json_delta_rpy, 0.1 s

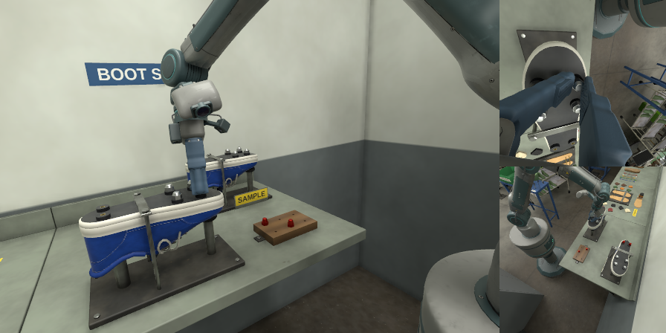R 532 182 189, -29 15 -95, -85 42 32, 15. Camera 88 420 353, 74 -63 -25, -66 -75 -7

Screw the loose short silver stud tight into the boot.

{"arm": {"position": {"x": 1.3, "y": 1.0, "z": 0.1}, "rotation": {"roll": 0.1, "pitch": -0.2, "yaw": -12.7}, "grip": 0.11}}
